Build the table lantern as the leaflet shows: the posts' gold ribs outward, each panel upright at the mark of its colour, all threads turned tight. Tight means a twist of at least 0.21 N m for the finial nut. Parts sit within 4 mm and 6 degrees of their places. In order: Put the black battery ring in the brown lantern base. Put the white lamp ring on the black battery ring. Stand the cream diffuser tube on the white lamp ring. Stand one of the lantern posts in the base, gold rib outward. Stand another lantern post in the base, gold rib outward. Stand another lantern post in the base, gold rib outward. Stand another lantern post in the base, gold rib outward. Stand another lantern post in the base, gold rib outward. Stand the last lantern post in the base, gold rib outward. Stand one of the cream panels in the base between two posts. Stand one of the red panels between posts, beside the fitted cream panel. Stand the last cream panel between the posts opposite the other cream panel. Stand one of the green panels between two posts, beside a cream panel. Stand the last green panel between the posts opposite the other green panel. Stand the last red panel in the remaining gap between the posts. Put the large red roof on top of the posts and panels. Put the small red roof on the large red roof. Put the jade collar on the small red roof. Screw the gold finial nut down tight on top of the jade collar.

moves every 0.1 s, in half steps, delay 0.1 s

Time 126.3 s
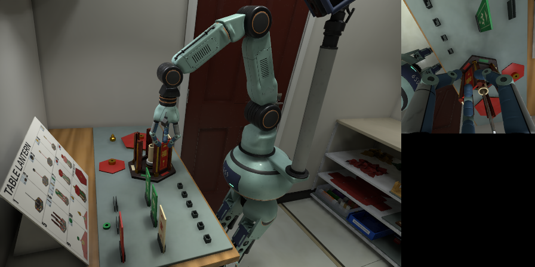C524 R482607462501600500410501544027t500478646i518511646m482511647e546495493

R512510395498466501500
R511510394498464501500
R512512395497466499500
R513512393497464499500
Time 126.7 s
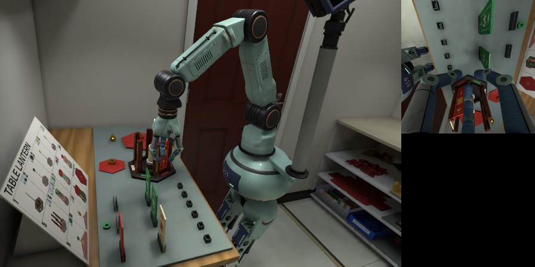C524 R485609439501600501402501518027t500478646i518511646m482511647e542499483

R513510393498464501500
R511510394498466501500
R511510394498466501500
R511510397498466501500
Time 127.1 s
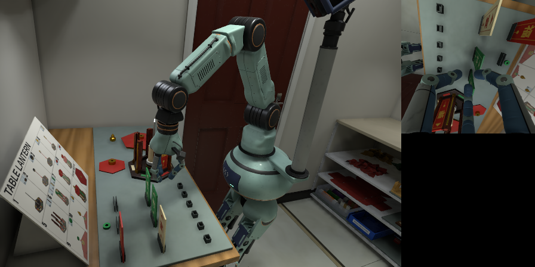C524 R488611415501600501400501492027t500478646i518511646m482511647e538505471

R510510411498470501500
R508508426497474499500
R507506446497482499500
R504504465498488501500
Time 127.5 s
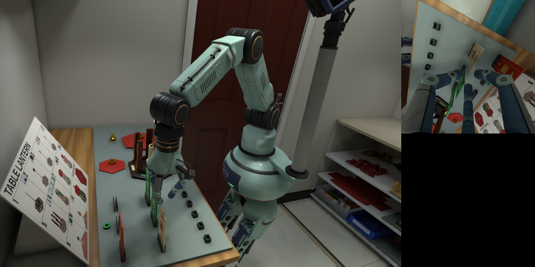C524 R490613395500600501405501469027t500478646i518511646m482511647e536514459

R502502477498492501500
R502502485500494500500
R502500492
hold
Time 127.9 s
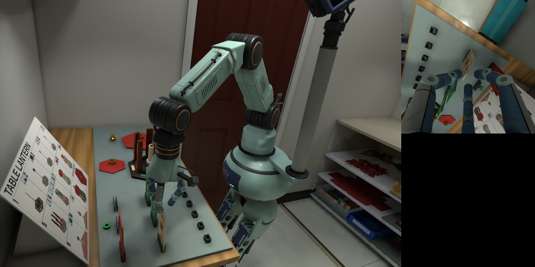C524 R491614389500600501408500462027t500478646i519511646m482511647e536517455

hold
hold
R498514501
R498528501
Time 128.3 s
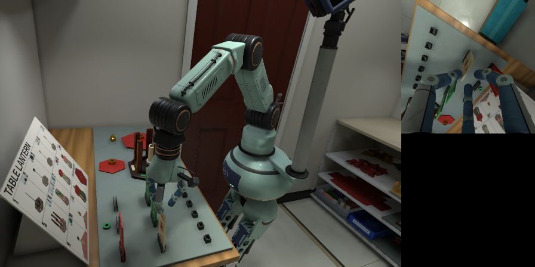C524 R491614389500600500408500462027t500478646i519511646m482511647e536517455

R498530501
R500524500
R500518500498502501500
R500512500
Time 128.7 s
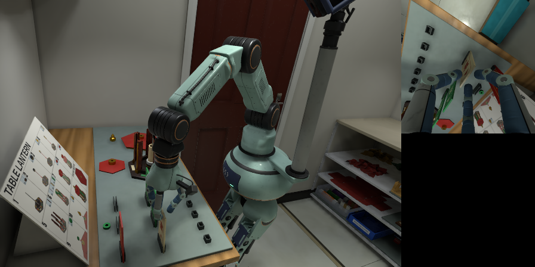C524 R491620389500600500407500462027t500478646i519511646m482511647e535519453

R500508500
R500502500
hold
hold
Rt500505500i497498500m504497500
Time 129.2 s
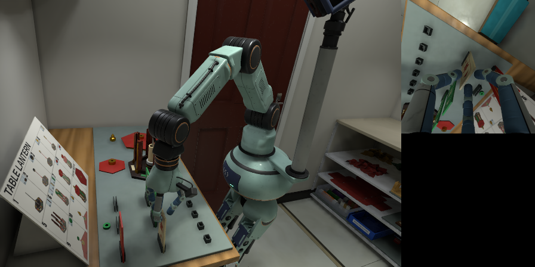C524 R491621389500600500407500463027t500478646i519511646m482511647e535519453

hold
Rt500505500i497498500m505497500
Rt500505500i496498500m505497500
Rt500504500i497498500m505497500
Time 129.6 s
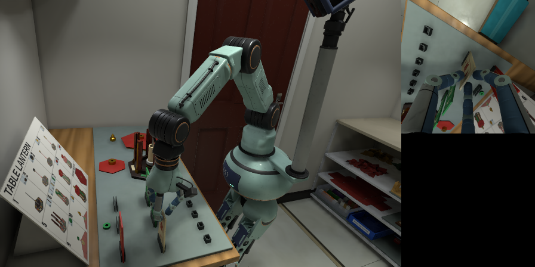C524 R491621389500600500407500463018t500484646i516509646m486508647e535519453

Rt500505500i496498500m505497500
Rt500505500i496498500m505497499
Rt500505500i496498500m505497499
Rt500499500i496497500m500499499
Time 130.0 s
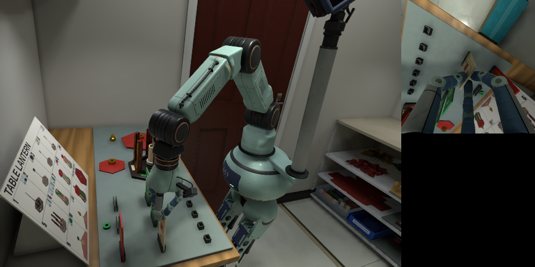C524 R491621389500600500407500463008t500489647i511507646m491506647e535519453

Ri496497500
Ri496497500
Ri495497500
Rt500502499i498498499m501499500
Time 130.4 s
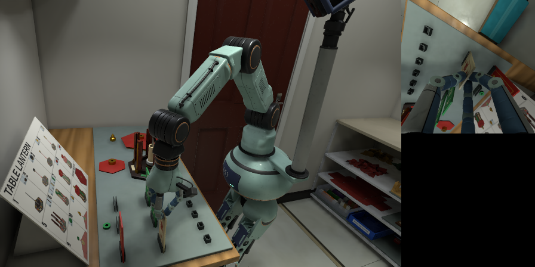C524 R491621389500600500407500463006t500487647i508505647m490505646e535519453

Rt500509495i491494493m510495494
Rt500516491i483489486m518490488
Rt500520489i478487482m522487484
R500496500i480487484
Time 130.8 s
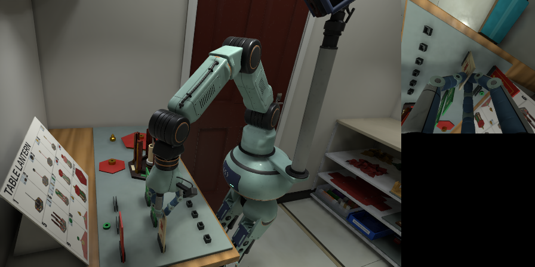C524 R491621389500600500407500463001t500489646i505504645m493504645e535519453

R500480500t500518490
R500460500
R500432500
R499412503
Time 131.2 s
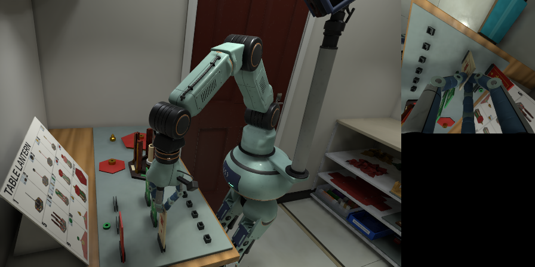C524 R491615389500600500407500463000t500490646i505504645m494504645e536518454

R496400512
R492400524
R484406538
R477412554
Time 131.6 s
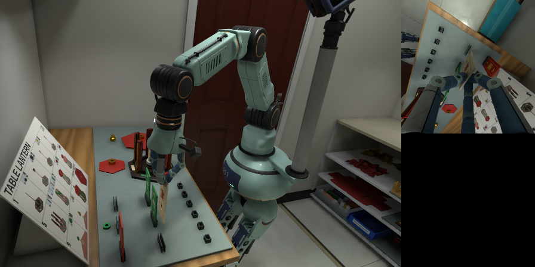C524 R489593393500600499407499463000t500490646i505504645m494504645e539511460

R473424566
R471434575
R468446584
R463460592
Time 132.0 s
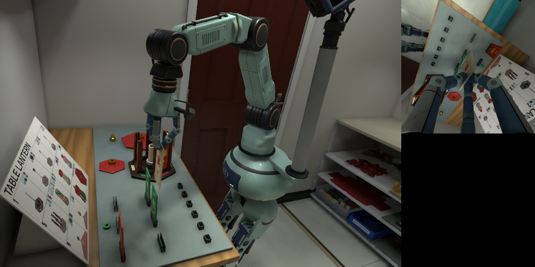C524 R483577408500600499407499463000t500490646i505504645m494504645e541504471

R461476595
R460488598
R461498600
R460506598
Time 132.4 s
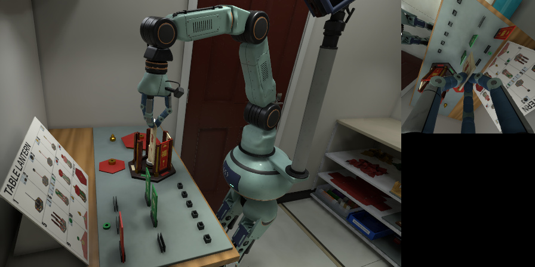C524 R474572429500600499407500463000t500490646i505504645m494504645e542499482

R461510595
R460512598
R460512598
R462512597
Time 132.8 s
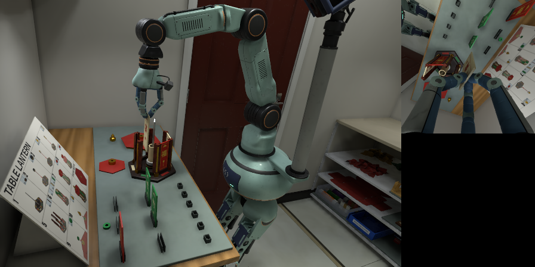C524 R466575451500600499407500463000t500490646i505504645m494504645e542497490

R463512599
R462512594
R464510586
R471508570
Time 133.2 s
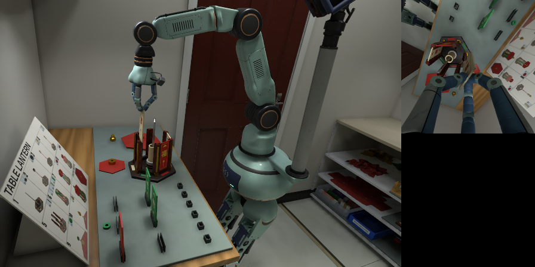C524 R457577472501600499407500463000t500490646i505504645m494504645e539497496

R481506549503500501500
R487504532
R492502521
R495502515
